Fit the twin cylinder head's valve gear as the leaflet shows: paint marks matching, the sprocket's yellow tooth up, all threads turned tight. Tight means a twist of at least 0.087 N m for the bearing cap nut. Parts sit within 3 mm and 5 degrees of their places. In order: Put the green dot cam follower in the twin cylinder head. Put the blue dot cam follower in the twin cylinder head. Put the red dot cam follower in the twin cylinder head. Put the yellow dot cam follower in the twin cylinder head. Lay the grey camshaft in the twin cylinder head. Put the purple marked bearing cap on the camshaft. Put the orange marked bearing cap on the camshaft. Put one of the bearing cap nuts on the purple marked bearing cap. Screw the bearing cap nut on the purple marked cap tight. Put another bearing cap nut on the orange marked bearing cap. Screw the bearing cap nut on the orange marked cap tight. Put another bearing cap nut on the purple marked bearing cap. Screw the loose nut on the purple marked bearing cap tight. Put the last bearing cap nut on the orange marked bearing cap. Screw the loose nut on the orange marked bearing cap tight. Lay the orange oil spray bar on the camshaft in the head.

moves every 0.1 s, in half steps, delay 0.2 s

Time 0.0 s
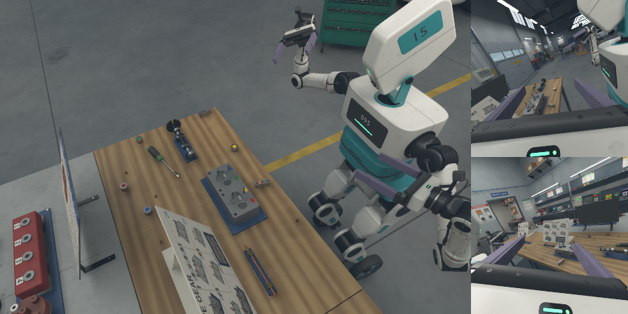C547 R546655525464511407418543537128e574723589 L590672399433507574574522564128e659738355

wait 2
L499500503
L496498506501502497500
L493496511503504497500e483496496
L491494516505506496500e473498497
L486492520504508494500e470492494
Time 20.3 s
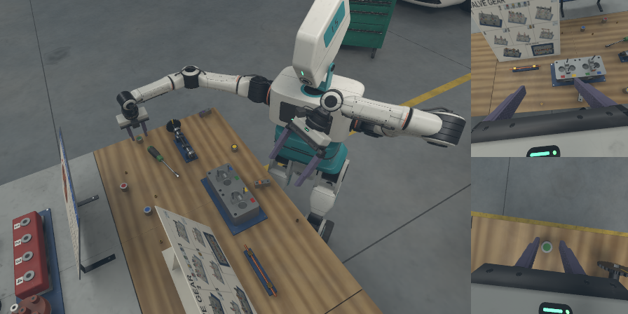C547 R372750519488597523588500547052e442687546 L530692411451582471449500586128e633644403

hold
R499500498
R495502493
R494502489
R495502493
hold
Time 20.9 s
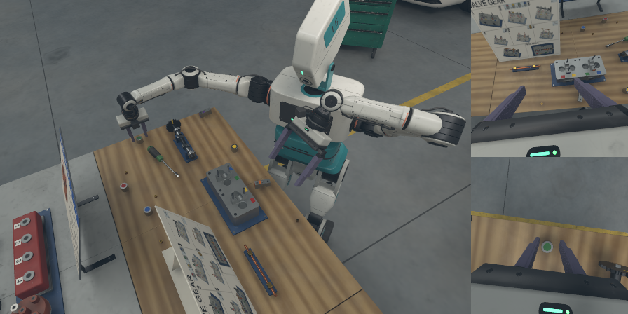C547 R371750518488597522588500547052e441687545 L530692411451582471449500586128e633644403

hold
R500500500500500500460
R500500500500500500460
R500500500500500500460
hold
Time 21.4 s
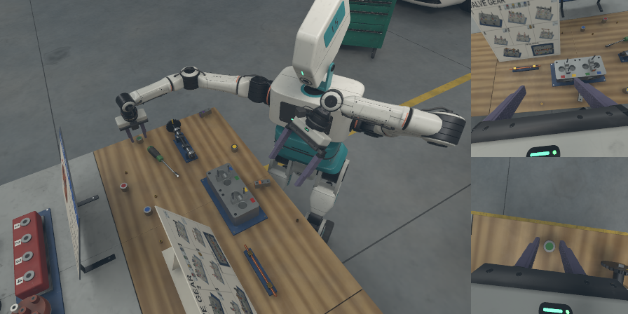C547 R370750518488597522588500547052e441686544 L530692411451582471449500586128e633644403

R500500500500500500463
hold
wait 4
R500482500500498500500
R503464497500496500500
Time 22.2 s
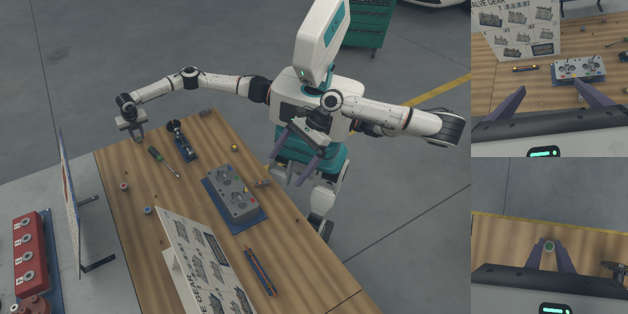C547 R370750518488597522588500547030e441686544 L530692411451582471449500586128e633644403

R518450485498484501500
R537444473500468500500
R555454460500452500500
R568468449502442499500
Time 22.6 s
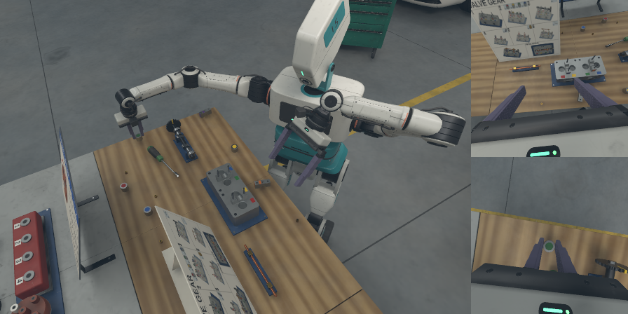C547 R372743516487597521585501552030e442686546 L530692410451582471449500586128e633644403

R572474443502438499500
R574476442499438498500
R574476442499438498500
R574476442501438497500
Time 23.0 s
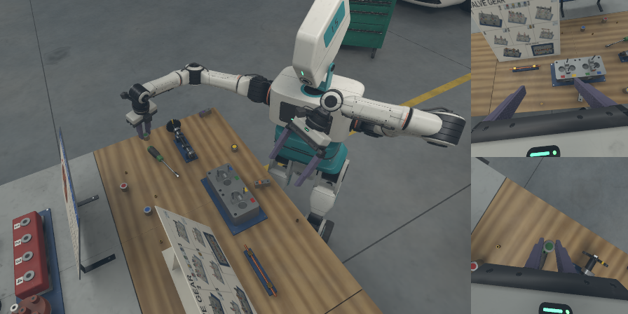C547 R386735505477596515557501582030e444688554 L530692410451582471449500586128e633644403

R576478441501438497500
R576478441499438498500
R578476441499436498500
R578476441501436497500
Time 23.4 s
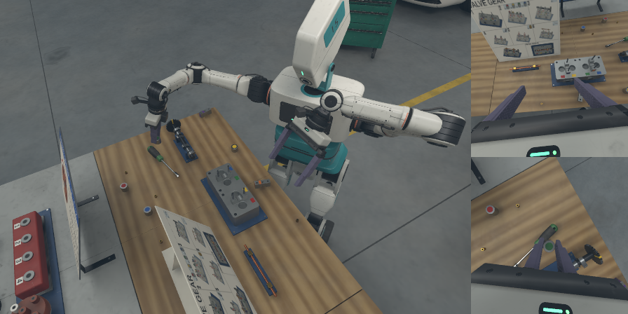C547 R402729492473596503512500599030e446688556 L530692410451582471449500586128e633644403

R578476441501438497500
R578476441499438498500
R579476442499438498500e495480481
R579476442499438498500e493476477
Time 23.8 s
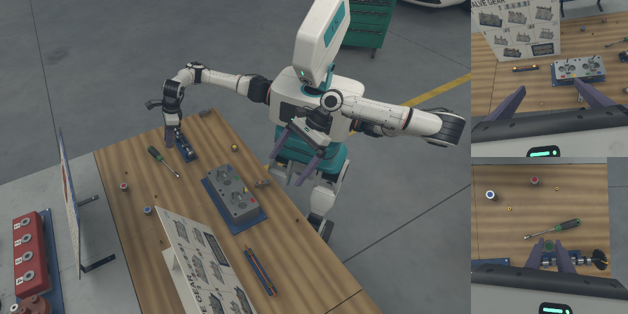C547 R419724479475596491464499593030e445687554 L530692410451582471449500586128e633644403

R581476442499438498500e492474467
R581476442501438497500e491472465
R579474442499438498500
R579476444499438498500
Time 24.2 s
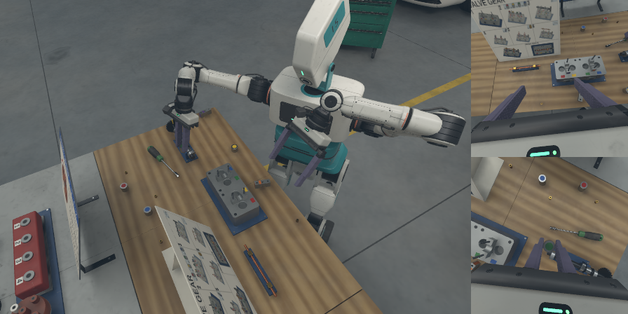C547 R437719466482596481425499566030e443682548 L530693411451582471449500586128e633644403

R580478446499438498500
R580480446500438500500
R582486445500438500500
R582492445499438498500e501474442
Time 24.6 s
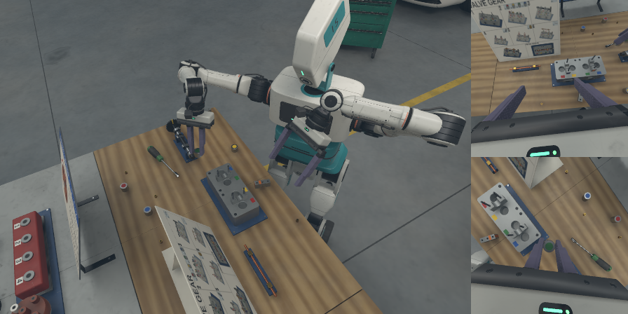C547 R454713453494597475403500523030e441675538 L530692411451582471449500586128e633644403

R580502446497438499500e505476440
R575514450497442499500
R559532463499456498500
R538548475499474498500
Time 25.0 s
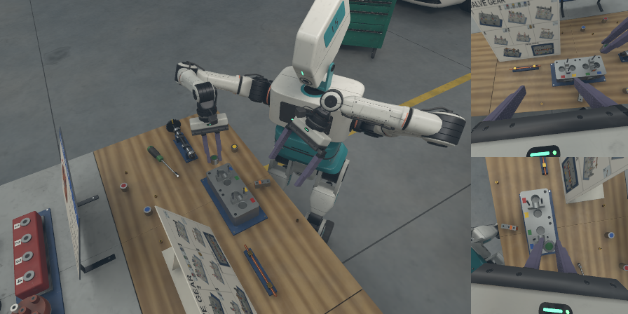C547 R472712441506597475403499475030e441669524 L530692410451582471449500586128e633644403

R517556487498488501500
R503552497
R500530500
hold
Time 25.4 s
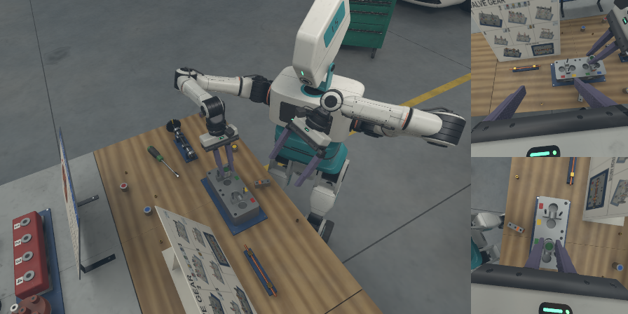C547 R482721434512597477412499453030e441671516 L530692410451582471449500586128e633644403

hold
hold
hold
R498506501
R496512501
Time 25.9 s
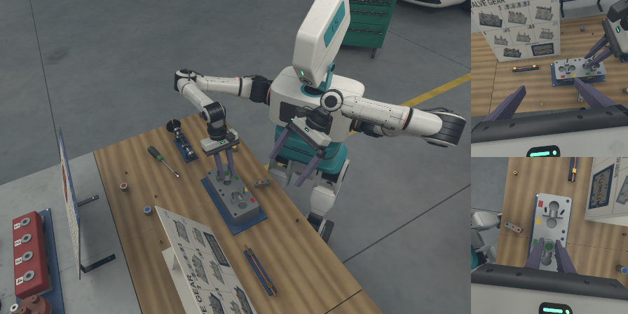C547 R482725434511597477412499453030e440673516 L530692410451582471449500586128e633644403

R499522503
R501530502
R500530500
R500526500
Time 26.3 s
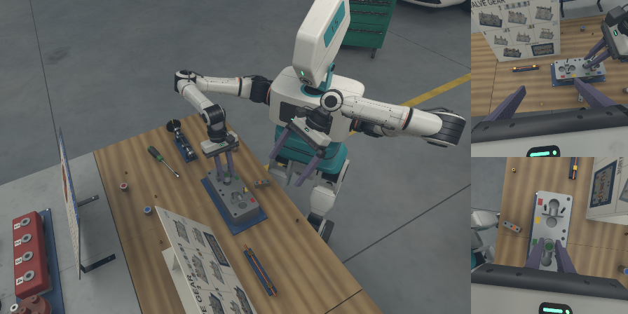C547 R481729435511597477412499453030e440674517 L530692411451582471449500586128e633644403

R501524502
R500522500500498500500
hold
R500504500
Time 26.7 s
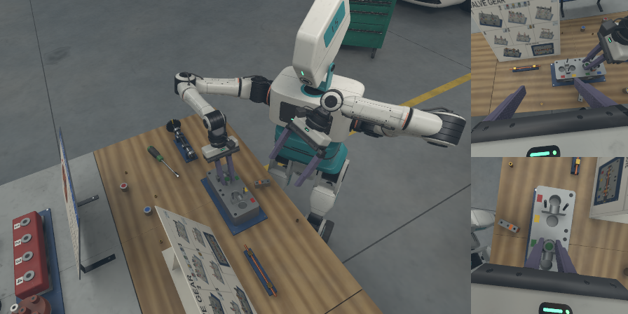C547 R481735434511596476412499453030e440677517 L530692410451582471449500586128e633644403

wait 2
R500500500500500500510
R500498500500500500507
Re501492502
hold
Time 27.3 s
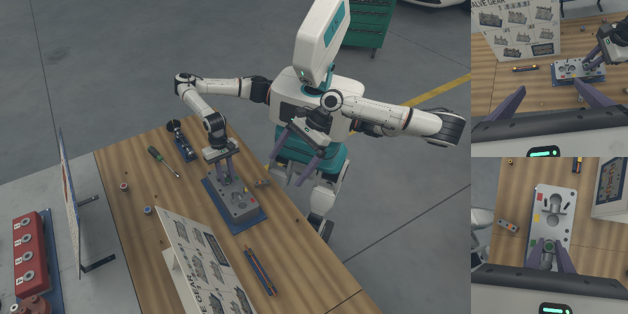C547 R481736434512597477412499452030e439677517 L530692410451582471449500586128e633644403

hold
hold
hold
hold
R500476500
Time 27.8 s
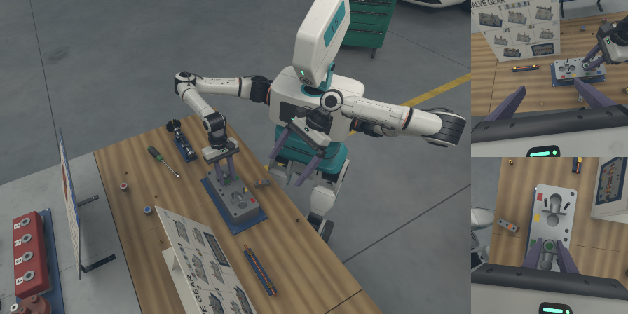C547 R481736434512597477412499452037e440676517 L530692411451582471449500586128e633644403

R498448501
R496426500
R486420497500502500515
R455436487500514500500
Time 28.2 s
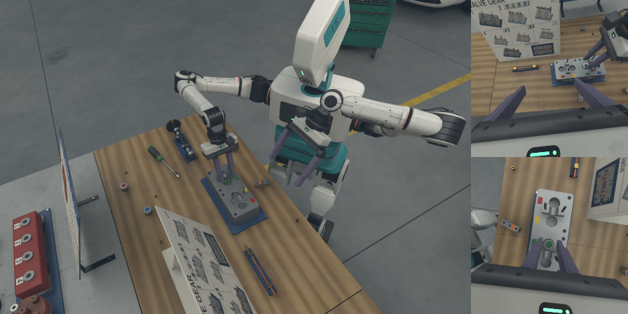C547 R481728435512597477412499452037e440675517 L530692411451582471449500586128e633644403

R423460478501528502500
R404486472499534503500e502494506
R400504472497536503500e499502509
R400518472495538504500e498508505
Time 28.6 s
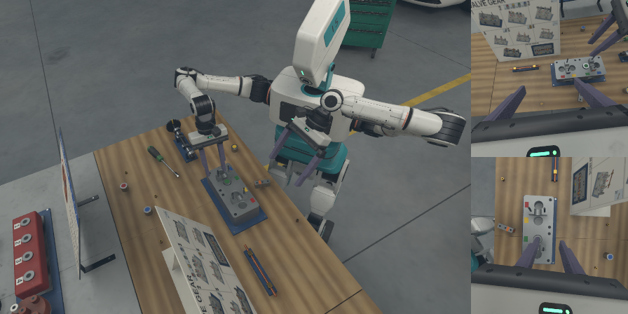C547 R469716431508597475406499465052e441671517 L530692411451582471449500586128e633644403

R400530472494538502500
R400536472494538502500
R402538473494538502500
R404538472493538503500
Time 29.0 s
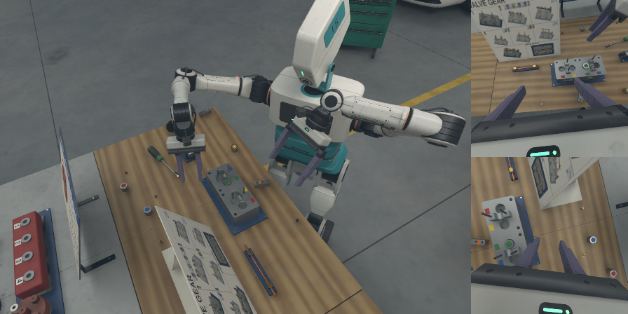C547 R446721425499596471400497493052e441672518 L530692411451582471449500586128e633644403

R404538472491536504500
R404538472490536502500
R404540472490536502500
R404540472490536502500
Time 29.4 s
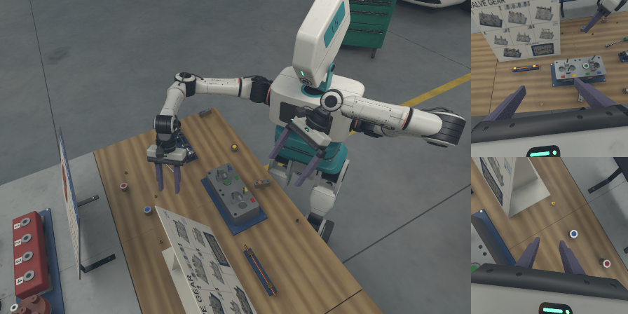C547 R424729420490594468402497522052e440676516 L530692411451582471449500586128e633644403

R408540473487536501500
R430544479490528502500e502516482
R459544488494518502500e501512487
R483528494496510501500e500508494
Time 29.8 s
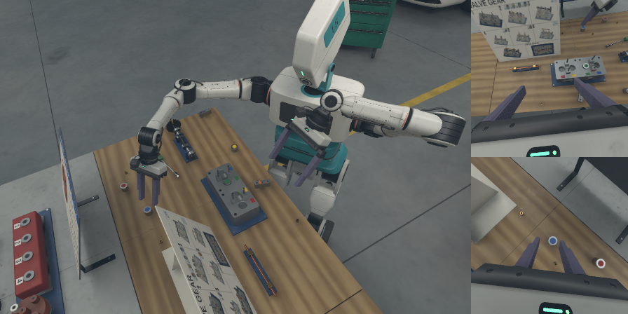C547 R404738414481592465412500547052e440680510 L530692410451582471449500586128e633644403

hold
hold
R500500500
R500504500
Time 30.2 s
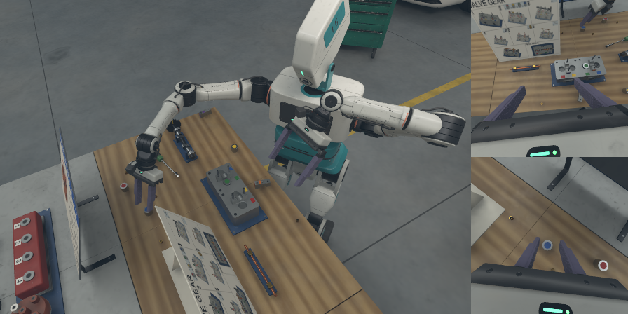C547 R400742413478591465415500553052e440682508 L530692411451582471449500586128e633644403

R504516500498498501500
R509528501499498503500
R507532502
R503528501
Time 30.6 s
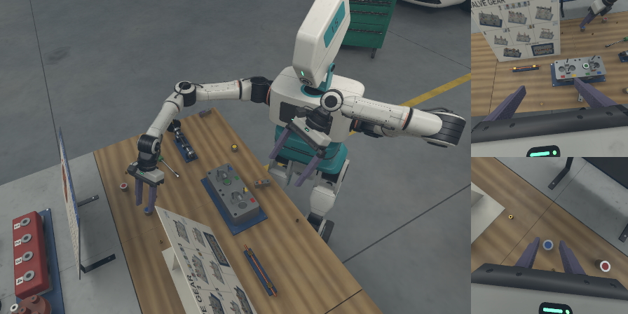C547 R401745413478591464415500552052e440682509 L530692411451582471449500586128e633644403

R500516500
R500506500
hold
hold
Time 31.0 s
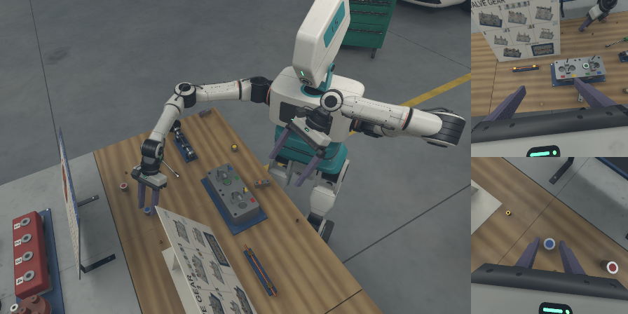C547 R401750414477590464415500552052e440684509 L530692410451582471449500586128e633644403

R500500500500500500460
R500500500500500500460
R500500500500500500460
hold
R500500500500500500465
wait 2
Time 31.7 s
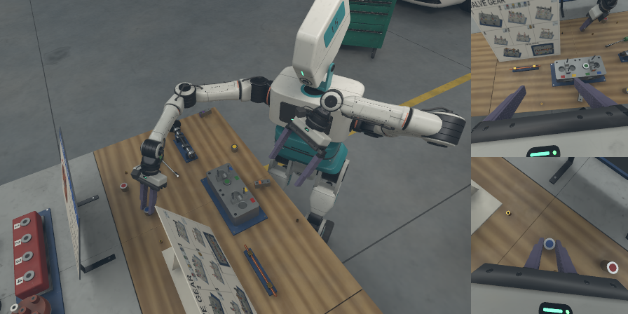C547 R401750413477590464415500552030e440684509 L530692410451582471449500586128e633644403

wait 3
R500482500
R505462502500496500500
R526446512500488500500
R550440524500478500500
R571444535500470500500
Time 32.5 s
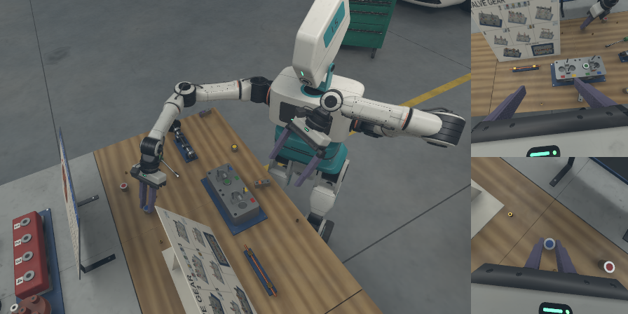C547 R402746414478590464414500551030e440683510 L530692410451582471449500586128e633644403

R586452540499464498500
R591456543501462497500
R591456543501462497500
R592456544501462497500e503490542
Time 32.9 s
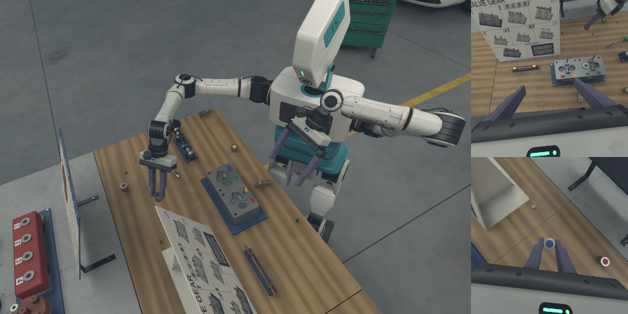C547 R417734420486590459405499531030e439680522 L530692411451582471449500586128e633644403

R590454545501460497500
R592454544501460497500
R592456544502462499500
R592456546502462499500
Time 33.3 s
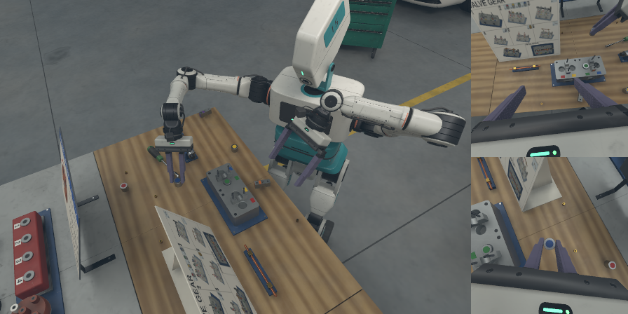C547 R437724430498590457400499503030e439679532 L530692411451582471449500586128e633644403

R592460546501460497500
R595470547501460497500
R592486546502462499500
R572516537502470499500
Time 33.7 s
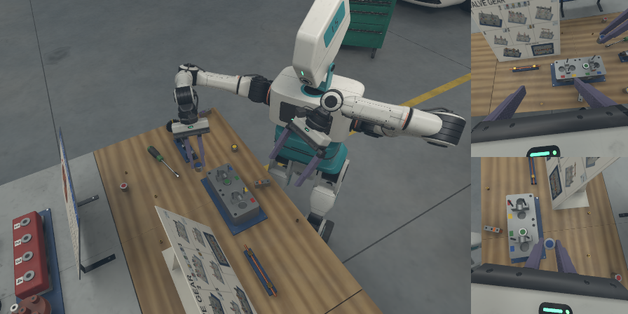C547 R457714440511590459404499474030e440679538 L530692411451582471449500586128e633644403

R548544525501482497500
R524556512501490497500
R508552503
R502532499
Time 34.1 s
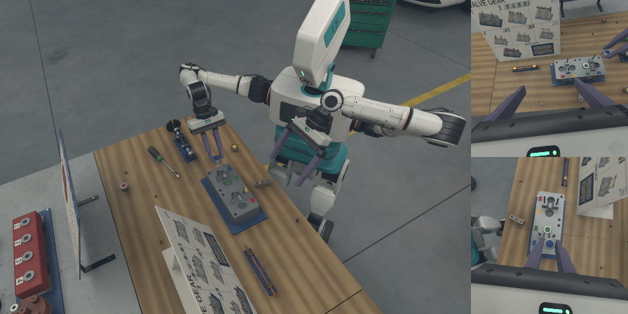C547 R473717448519591462412500453030e441681541 L530692410451582471449500586128e633644403

R500510500
hold
hold
R500504500
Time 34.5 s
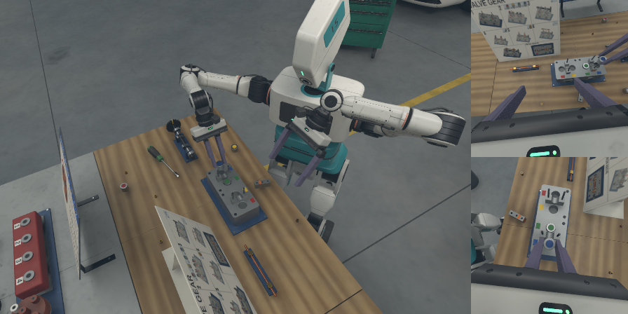C547 R474725448521591463412500452030e441683543 L530692410451582471449500586128e633644403

R500510500500502500500
R500518500
R500526500
R500526500
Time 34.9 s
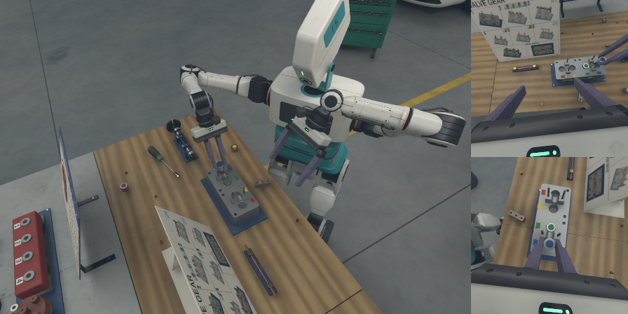C547 R474726448520591463412500452030e441683543 L530692410451582471449500586128e633644403

R500522500
R500520500
R500518500
R500518500
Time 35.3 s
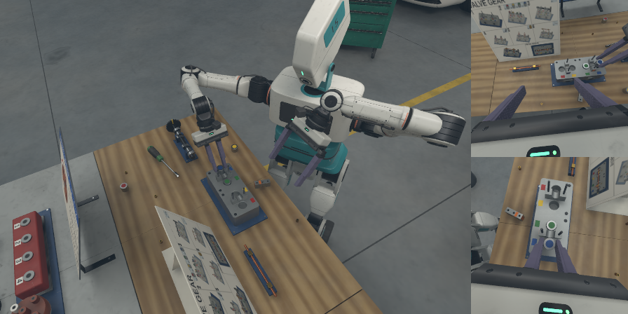C547 R474732448520591463412500452030e441685544 L530692411451582471449500586128e633644403

R501518502e502496506
R501510502
R500502500
hold
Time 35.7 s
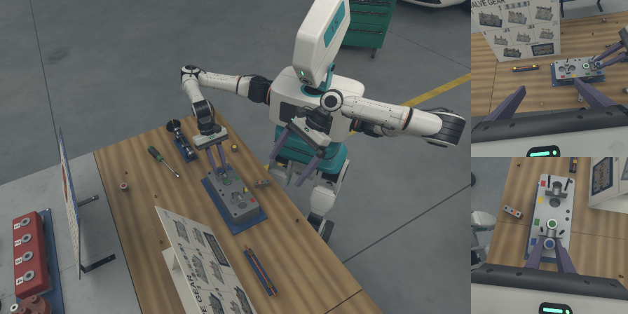C547 R474736448520591463412500452030e441685545 L530692410451582471449500586128e633644403

hold
R500500500500500500510
R500500500500500500507
hold
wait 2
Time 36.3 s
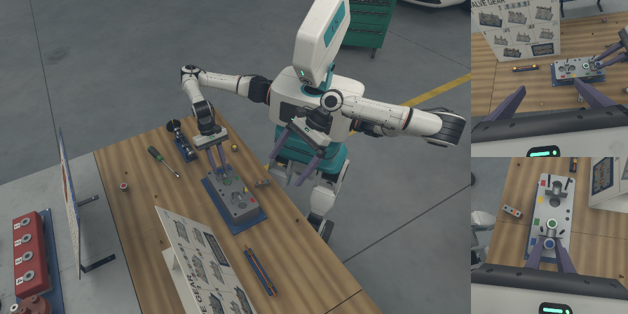C547 R474736448520591463412500452030e441685545 L530692411451582471449500586128e633644403

hold
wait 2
R500478500
R500454500
R500438500
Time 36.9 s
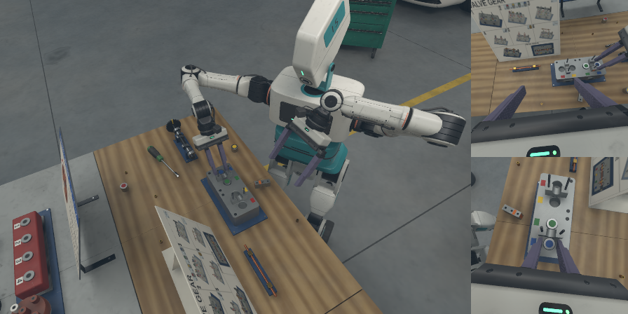C547 R474736448520591463412500452037e441685545 L530692410451582471449500586128e633644403

R500428500
R500416500
R500408500
R500418500
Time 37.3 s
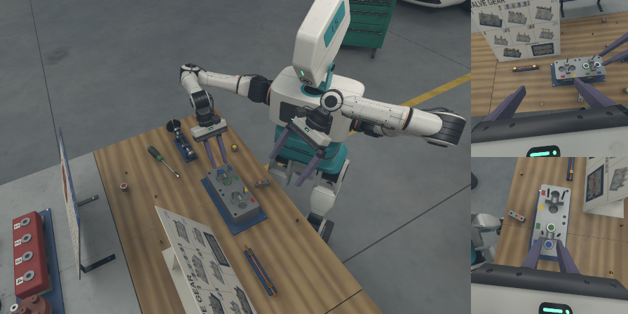C547 R474723448520591463412500453037e441682543 L530692410451582471449500586128e633644403

R500438500
R500468500
hold
R500500500
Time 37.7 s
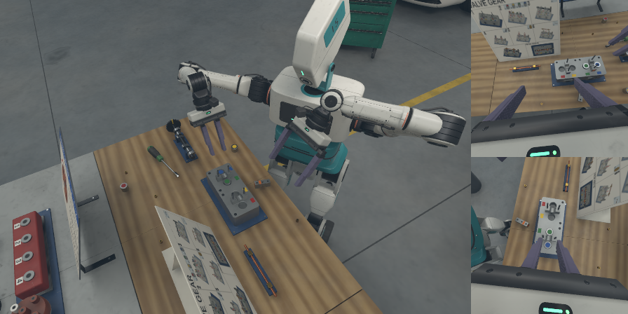C547 R474705448520591463412500453037e441676538 L530692410451582471449500586128e633644403

hold
B500500501
B500500511
B500500528
R501500497 B500500544
L504500499 B500500551
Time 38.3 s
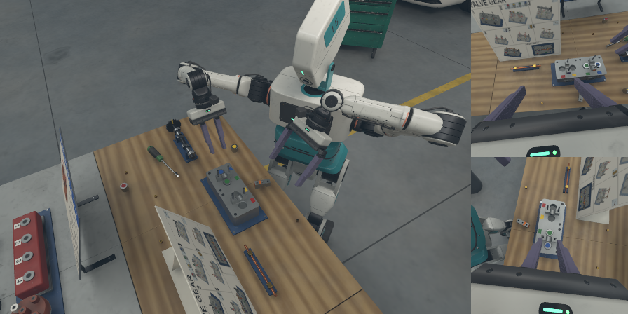C547 R475704447521591463413500451037e440676536 L531692410451582470448500586128e634644404

B500500549
B500500539
L498500501 B500500521
hold
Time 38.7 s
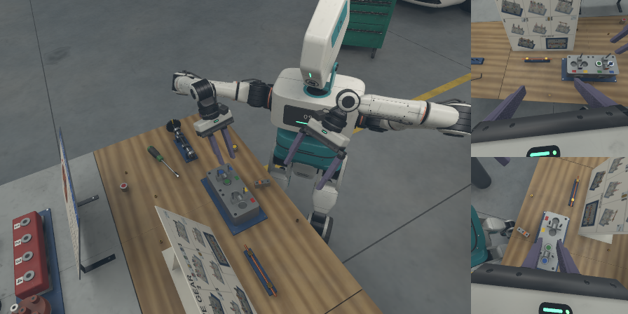C547 R484704433526591467421500439037e437676516 L546692405456582464436500577128e649644413

R497500503 L496500501
hold
R500500500
hold
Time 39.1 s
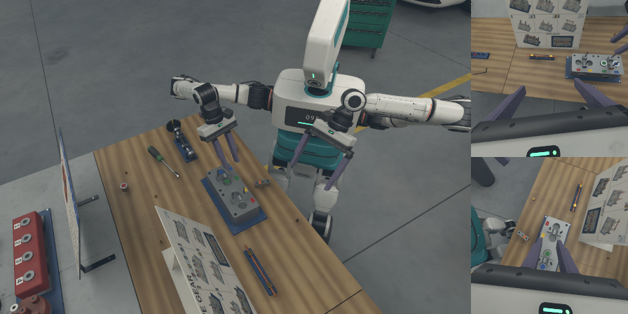C547 R487704430527591468423500436037e437676511 L549692404457582462434500575128e652644416

hold
R496502501500502500515
R479506501506516500500
R456512504513532499500
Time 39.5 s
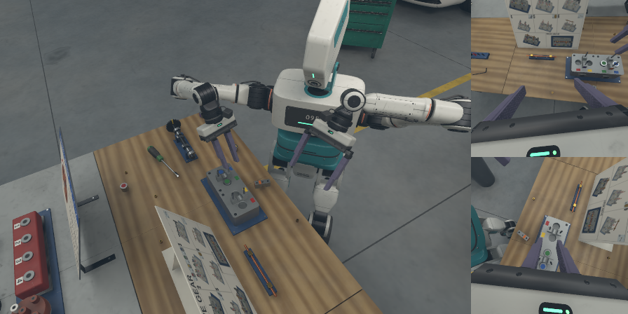C547 R487704430527591468423500437037e437676511 L549692404457582462434500575128e652644416

R432520507515538499500
R412526510513538499500
R403528509511538500500
R401528510511538500500
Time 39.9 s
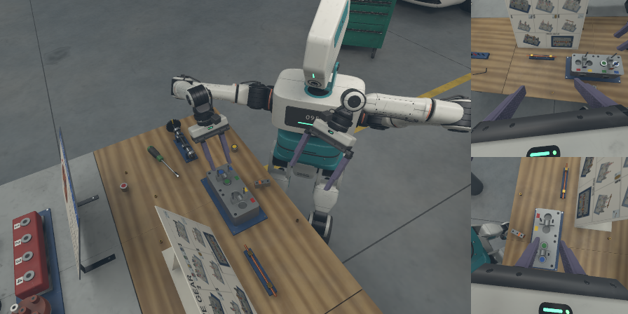C547 R475707431520593470410506457052e437678513 L549692404457582462434500575128e652644416

R401528510511538502500
R401530510510540503500
R400528508508540503500
R401528510508540503500
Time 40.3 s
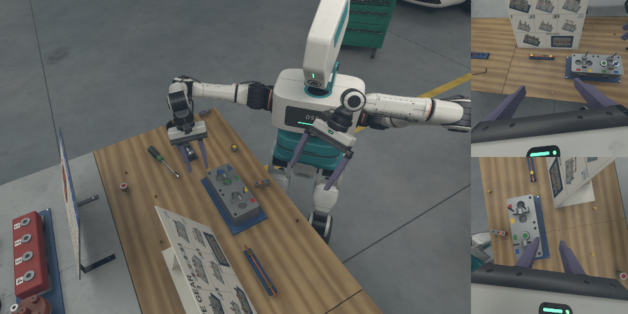C547 R453714434512596473401508486052e436682518 L549692404457582462434500575128e652644416

R403528509508540503500
R403528509506540504500
R400528508506540504500e501500502
R400528508504540505500e500494496
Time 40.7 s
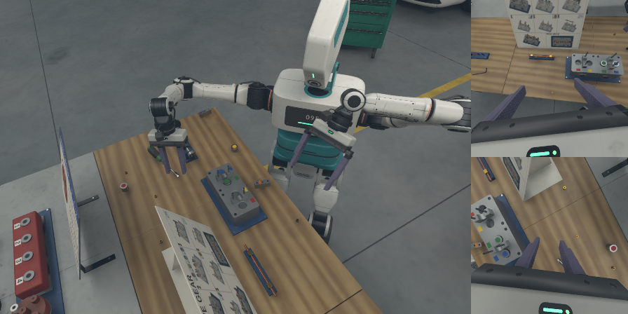C547 R431720436503597477402507517052e436684520 L549692404457582462434500575128e652644416

R402526507502540506500
R402526507502540506500
R402526507502540506500
R400526508500538506500
